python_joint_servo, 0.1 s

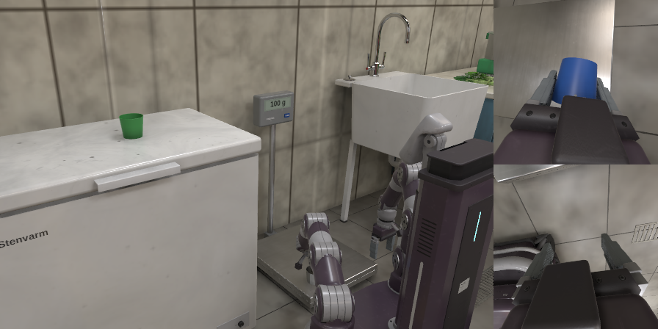R joints 35 -4 31 117 0 36 -35, 288 -346 308, -1 1 -100, 0 -100 -1, 94. L joints -33 66 3 72 86 27 -142, 523 -233 182, 19 -66 -72, -96 4 -29, 71. Torso joints 25. Camera -623 989 1284, 76 -54 -36, -58 -82 0
right.servo_j([0.606, -0.069, 0.543, 2.047, 0.005, 0.628, -0.612])
right.gripper.move(0.094)
left.servo_j([-0.576, 1.157, 0.055, 1.261, 1.492, 0.470, -2.475])
left.gripper.move(0.071)
torso.move(0.025)

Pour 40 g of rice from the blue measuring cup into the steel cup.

left.servo_j([-0.613, 1.189, -0.026, 1.263, 1.205, 0.392, -2.198])
left.gripper.move(0.061)
